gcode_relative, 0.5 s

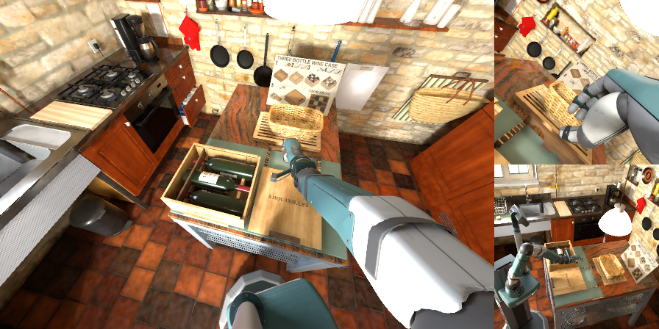R 213 603 1131, 10 48 -87, 28 83 49, 22, tips 15 28 125, 21 65 125, 4 65 126. Base. Head 75 55. Camera -41 243 1642, 15 55 -82, 97 -26 0

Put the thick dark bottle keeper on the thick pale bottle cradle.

G91 G1 X86.3 Y64.5 Z-32.5 A-11.1 B5.4 C-7.2 S22.5
